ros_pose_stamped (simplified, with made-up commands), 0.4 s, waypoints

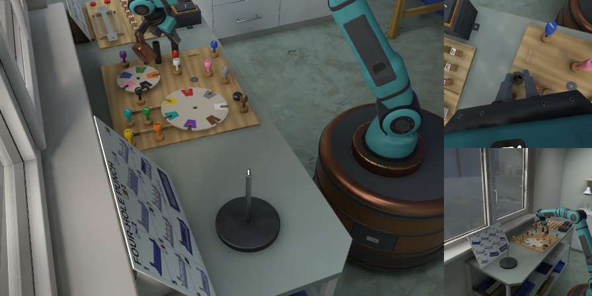R 731 -430 93, -44 -25 -86, -50 87 0, 23. Camera 1050 970 956, -23 -68 -70, -94 35 -2
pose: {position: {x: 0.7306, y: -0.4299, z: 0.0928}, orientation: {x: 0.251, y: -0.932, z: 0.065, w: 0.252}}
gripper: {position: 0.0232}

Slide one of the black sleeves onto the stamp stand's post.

pose: {position: {x: 0.7351, y: -0.3380, z: 0.1976}, orientation: {x: 0.286, y: -0.922, z: 0.076, w: 0.248}}
gripper: {position: 0.0000}
